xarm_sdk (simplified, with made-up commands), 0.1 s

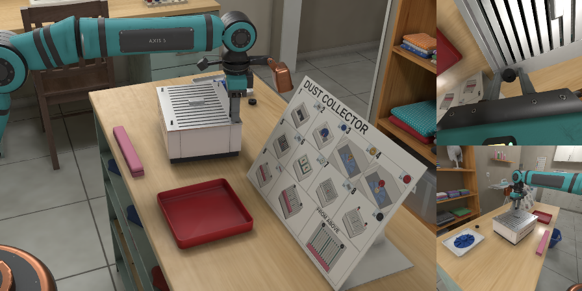R 723 -445 131, 0 1 -100, 66 75 1, 36. Camera -144 -1240 775, 60 59 -54, 70 -71 1
arm.set_servo_cartesian([723.3, -445.0, 131.4, 179.7, -0.3, 139.0])
arm.set_gripper_position(280)

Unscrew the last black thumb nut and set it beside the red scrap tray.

arm.set_servo_cartesian([722.9, -444.5, 131.7, 179.7, 0.2, 139.0])
arm.set_gripper_position(2)
